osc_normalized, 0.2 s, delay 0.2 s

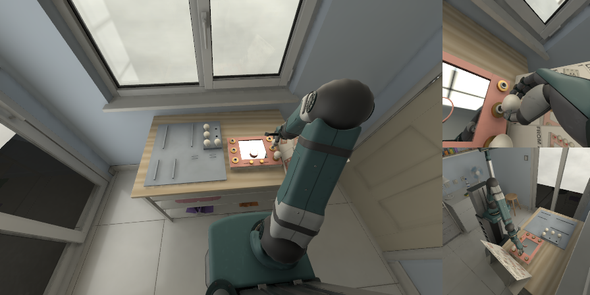R 548 -197 867, 1 0 -100, 92 -40 1, 32, tips 14 21 124, 24 69 125, 6 69 125. Base. Head -5 52. Camera 15 166 1528, 61 -6 -79, -9 -100 0

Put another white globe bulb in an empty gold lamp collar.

[0.003, 0.000, -0.031, 0.000, 0.000, 0.000, 0.63, 0.000, 0.000, 0.000, 0.000, 0.000, 0.000, 0.000, 0.000, 0.000, 0.000, 0.000, 0.000, 0.000, 0.000]
